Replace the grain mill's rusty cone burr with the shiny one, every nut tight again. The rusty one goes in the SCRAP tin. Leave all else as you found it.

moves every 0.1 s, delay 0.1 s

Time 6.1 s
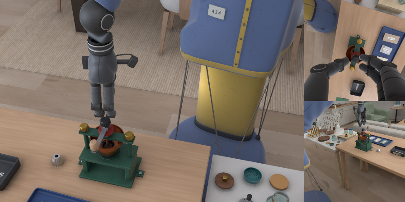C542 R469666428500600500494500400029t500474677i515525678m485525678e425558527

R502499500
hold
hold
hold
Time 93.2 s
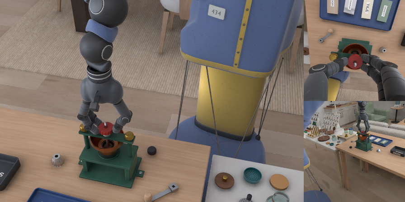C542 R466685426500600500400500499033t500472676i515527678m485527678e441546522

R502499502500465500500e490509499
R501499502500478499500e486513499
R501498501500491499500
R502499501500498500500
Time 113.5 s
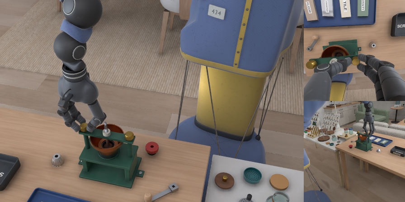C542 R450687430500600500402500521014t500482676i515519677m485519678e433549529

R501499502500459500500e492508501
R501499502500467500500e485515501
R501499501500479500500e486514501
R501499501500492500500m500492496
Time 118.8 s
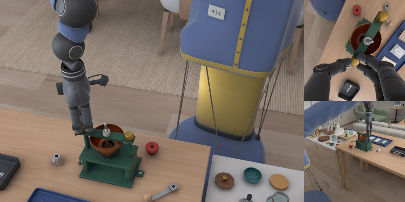C542 R449688431500600500530500404014t500481675i515517677m485517677e409581530

R500498499500452500500
R500499499500452500500e505493498
R501498499499452500500
R501498499499452501500e505492499
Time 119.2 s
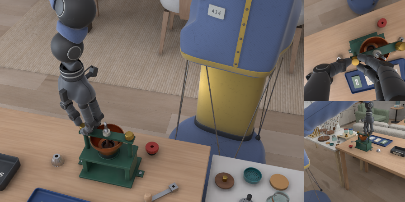C542 R449688431500600500586500448014t500481675i515517677m485517677e411577530

R501499499500453501500
R501498499500452500500e506491498
R502498498500452500500
R502499499500452500500e506492499
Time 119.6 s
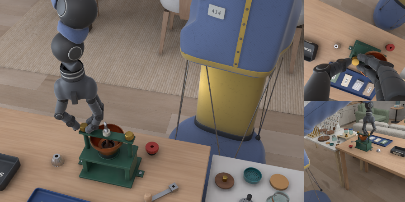C542 R449688430500600500598500518014t500481675i515517677m485517677e413573530

R502499499499452500500
R502498499499451500500e507491499
R503498499500450500500
R503499499500449500500e508490497
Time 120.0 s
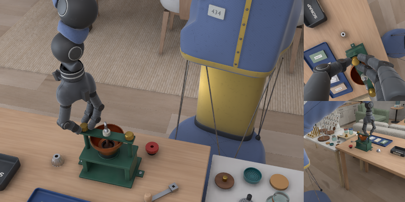C542 R449688430500600500554500584014t500481675i515518677m485518677e418567529

R503499500500450500500
R503498501500450500500e508490499
R503499501500450500500
R503499501500450500500e509489499
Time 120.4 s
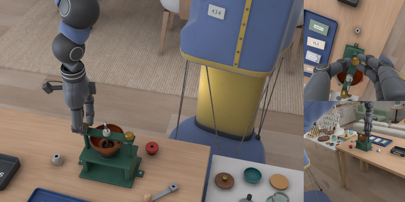C542 R449687429500600500482500598014t500481675i515518677m485518677e422562529

R503499501500450500500
R503499502499450500500e509489500
R502499502500450499500
R502498502500450500500
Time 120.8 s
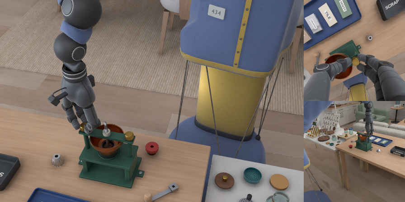C542 R450688430500600500426500567014t500481675i515518677m485518677e425557529

R502499502500450500500e511489498
R501499502500450500500
R501499502500458500500e500500500
R501499501500468500500e488513501
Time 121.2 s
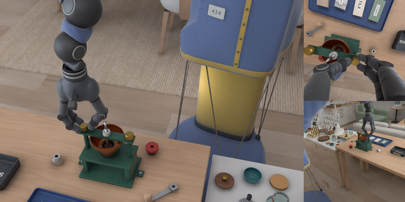C542 R450687430500600500400500498014t500481675i515518677m485518677e430552529

R501499501500482500500
hold
hold
hold
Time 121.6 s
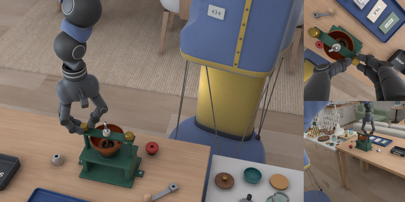C542 R450688431500600500405500468014t500481675i515518677m485517677e428554529

hold
Rt500504499i500496499m500496499e492509499
Rt500501500i500499500m500499500
R501498501500501500500t500499500i500501500m500501500
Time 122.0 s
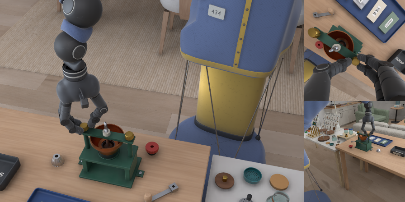C542 R450687431500600500405500468014t500481675i515518677m485518678e427555530

R502497501500503500500t500498500i500503500m500503500
R502497500500512500500t500498500
R501498500500523500500
R501498499500536500500
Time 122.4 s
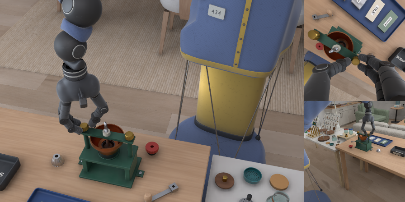C542 R450687431500600500403500476019t500479676i515521678m485521678e426556530

R501498499500545500500i500501500
R501499499500549500500
R501499499500550501500t500499500m500501500
R501498499500550501500i500501500e492513497
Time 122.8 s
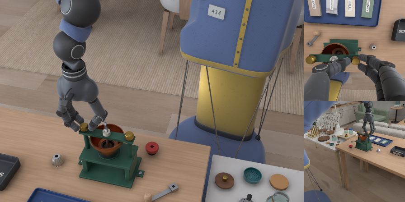C542 R450687430500600500407500537021t500478676i515521678m485521678e421562530

R501499499500550500500m500501500
R500499500500550500500m500501500e492513498
R500499500500550500500t500499500
R500498500500550500500m500501500
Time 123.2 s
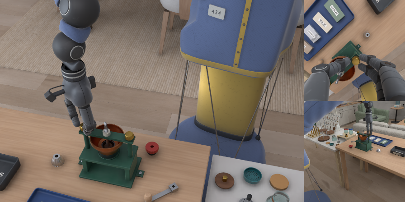C542 R450687430500600500467500594023t500477676i515522678m485522678e416569530

R500498500500550500500t500499500i500501500e493512498
R500499500500549500500t500499500
R500499501500549500500
R500499501501548500500e494512498
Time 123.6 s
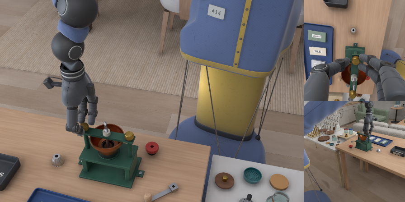C542 R449687429500600500531500595024t500476676i515523678m485523678e414572530

R500498501501548500500
R501498501500548501500
R501499502500547501500e494510500
R501499503500548500500
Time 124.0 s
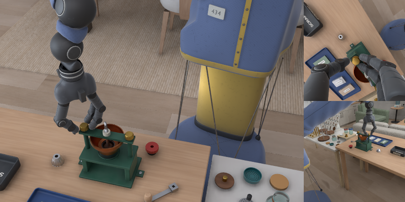C542 R449687430500600500591500542025t500476676i515523678m485523678e411578529

R501498502500548500500e495510499
R501499502500548500500
R502498502500547500500e496509499
R502499502500548500500
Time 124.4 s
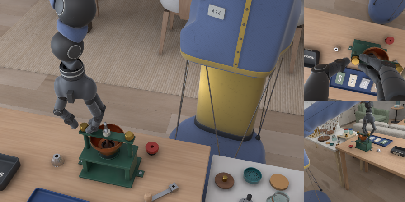C542 R448687430500600500598500481025t500476676i515523678m485523678e409580530

R502499501500548500500
R502499501500548500500e496509498
R502498501500547500500
R503498501500547500500e499504499
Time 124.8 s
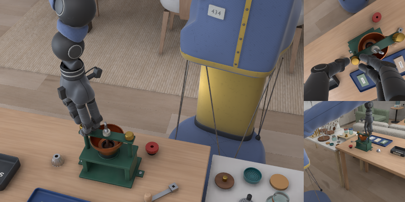C542 R449687431500600500554500416025t500476676i515523678m485523678e407584529

R503499502500546500500e500501500
R503499501500545500500i500499500m500499500
R502499501500539500500t500504500i500496500m500495500e500500499
R501500501500532500500
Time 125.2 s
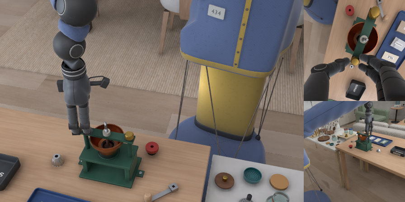C542 R450687431500600500489500401024t500476676i515523678m485523678e407584529

R502499500500520500500i500496500m500495500e500500500
Rt500504500i500496500
R502499500500494500500t500501499i500499499m500498499
R501499501500481500500t500506498i500496498m500495498
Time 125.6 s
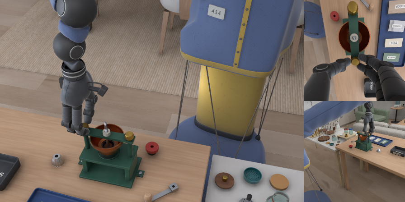C542 R450688431500600500466500406017t500479676i515519678m485519678e408584529

R500499501500468500500t500510496i500493497m500492497
R500498500500458500500e502495501
R500498500500453500500i500493498m500492497
R500498500500452500500e503492501
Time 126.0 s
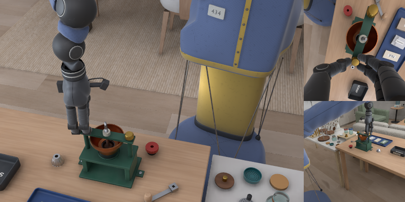C542 R449688431500600500509500400014t500481676i515518677m485517678e408582530

R500498500500452500500t500510496
R500498499499452500500e504493500
R500498499499452500500
R501497499500452500500e504493500
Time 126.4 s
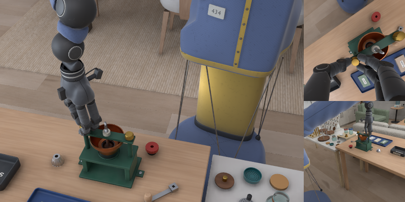C542 R449688431500600500578500438014t500481675i515518677m485517677e410578530

R501498499500452500500
R501498498500452500500e505491499
R501498499499452500500
R502498499499452500500e506491499
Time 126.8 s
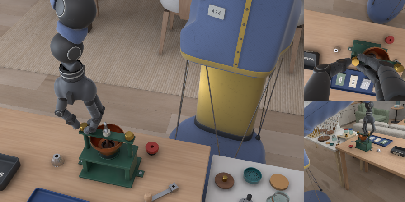C542 R448688430500600500600500505014t500481675i515518677m485517677e413574530

R502498499500452500500
R502497499500452501500
R503498499499452500500e507491499
R503498499500452500500
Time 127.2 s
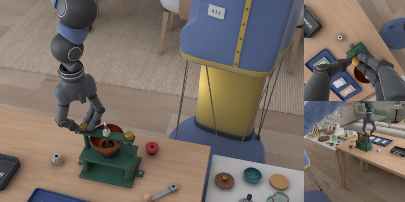C542 R449688430500600500578500563014t500481675i515518677m485517677e415570529

R503498500500452500500
R503498500500451500500e507491499
R503498500499450500500
R503498501499450500500e508489499
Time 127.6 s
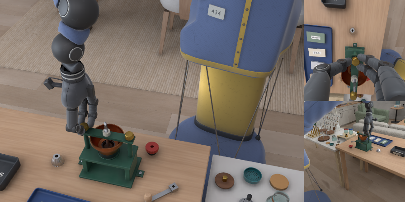C542 R449688429500600500516500599014t500481675i515518677m485517677e419565529

R503498501500450500500
R503498501500450500500
R502498502500450500500e509489500
R502498502500450500500
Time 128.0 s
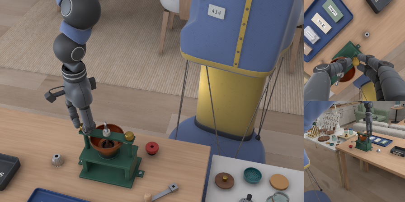C542 R450688430500600500444500583014t500482675i515518677m485518677e423560529

R502498502500450500500
R502498502500450500500e510489500
R501498502500450500500
R501498502500455500500e504496499
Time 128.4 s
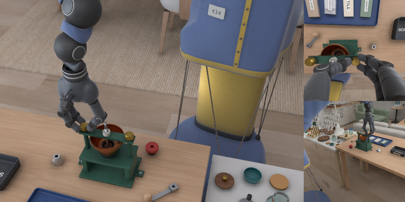C542 R450688430500600500402500522014t500481675i515518677m485518677e428554529

R501498502500465500500e491509501
R501498501500478500500e488513501
R501498501500491500500
R501498500500498500500
